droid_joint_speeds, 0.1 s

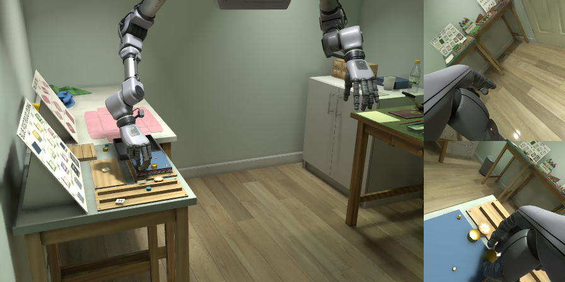R joints -42 36 99 71 -28 -61, 173 -394 50, 0 -1 -100, 80 60 -1, 24, tips 15 27 124, 22 66 126, 5 66 125, -11 40 66, -27 38 59. L joints -56 26 143 -1 -51 26, 217 314 266, 0 0 -100, -100 0 0, 96, tips 15 12 123, 26 -105 124, 5 -106 125, -16 -106 122, -40 -102 103. Torso joints 784. Base. Camera 1489 -252 595, -94 7 -33, 8 100 0

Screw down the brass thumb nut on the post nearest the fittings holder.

[0.59, 0.12, -0.40, 0.43, -1.57, -1.84, 0.75, 0.000, 0.000, 0.000, 0.000, 0.000, 0.000, 0.000, 0.000, 0.000, 0.000, 0.000, 0.000, 0.000, 0.000, 0.000, 0.01, 0.00, 0.00, 0.00, -0.01, -0.01, 0.00, 0.000, 0.000, 0.000, 0.000, 0.000, 0.000, 0.000, 0.000, 0.000, 0.000, 0.000, 0.000, 0.000, 0.000, 0.000, 0.000, 0.000, 0.000, 0.00]
